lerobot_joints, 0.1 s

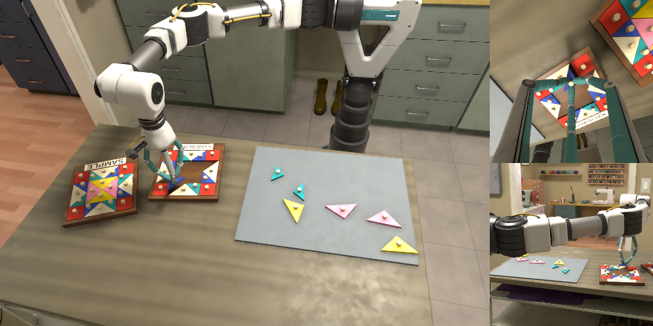R joints 104 61 -96 60 -88 94 -40, 614 -507 55, -1 0 -100, -78 -62 1, 7, tips 0 -10 198, 8 5 198, -8 5 198. Torso joints 287. Base. Camera 1143 -126 758, -65 -21 -73, -23 97 -7
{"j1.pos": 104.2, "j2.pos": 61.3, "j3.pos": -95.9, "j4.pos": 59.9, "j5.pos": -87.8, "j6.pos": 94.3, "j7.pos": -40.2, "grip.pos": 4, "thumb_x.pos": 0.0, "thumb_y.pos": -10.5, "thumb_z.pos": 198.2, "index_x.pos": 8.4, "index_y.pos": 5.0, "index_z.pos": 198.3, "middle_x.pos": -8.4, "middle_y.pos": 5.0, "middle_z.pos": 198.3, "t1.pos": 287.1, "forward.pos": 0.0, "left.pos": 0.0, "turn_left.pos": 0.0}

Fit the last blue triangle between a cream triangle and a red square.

{"j1.pos": 104.0, "j2.pos": 61.6, "j3.pos": -95.8, "j4.pos": 59.6, "j5.pos": -87.8, "j6.pos": 93.7, "j7.pos": -39.7, "grip.pos": 0, "thumb_x.pos": 0.0, "thumb_y.pos": -5.4, "thumb_z.pos": 196.7, "index_x.pos": 1.4, "index_y.pos": 0.8, "index_z.pos": 195.8, "middle_x.pos": -0.5, "middle_y.pos": 0.8, "middle_z.pos": 195.3, "t1.pos": 287.1, "forward.pos": 0.0, "left.pos": 0.0, "turn_left.pos": 0.0}
